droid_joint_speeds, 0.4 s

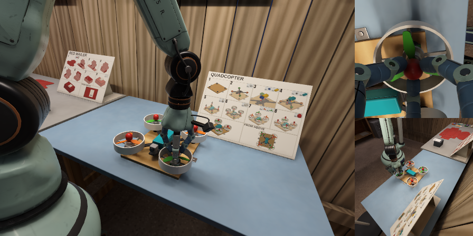R joints 39 8 136 13 28 169, 231 -207 92, 0 -1 -100, -77 64 -1, 19, tips 0 -18 146, 14 8 146, -16 8 146. Torso joints 218. Base. Camera -148 -355 406, 83 33 -45, 40 -91 7

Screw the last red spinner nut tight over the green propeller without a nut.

[0.00, -0.01, -0.01, 0.00, 0.01, -0.43, 0.81, 0.000, -0.021, 0.005, 0.022, 0.012, 0.007, -0.022, 0.016, 0.007, 0.000, 0.000, 0.000, 0.000]
